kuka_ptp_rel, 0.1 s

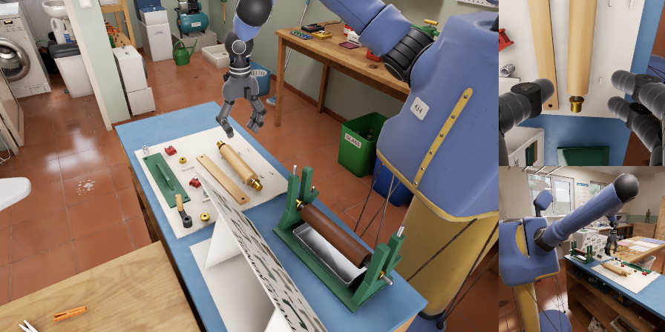R joints 134 43 -125 124 -71 25 -30, 626 -244 1072, -1 0 -100, -97 -26 1, 57, tips 0 -41 177, 15 39 178, -15 39 178. Torso joints 643. Base. Camera 831 580 1595, -21 -75 -62, -96 27 0

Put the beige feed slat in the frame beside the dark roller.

PTP_REL {A1 -1.67, A2 0.50, A3 -0.58, A4 -0.12, A5 0.49, A6 -1.95, A7 -0.47}
GRIP(57.3)
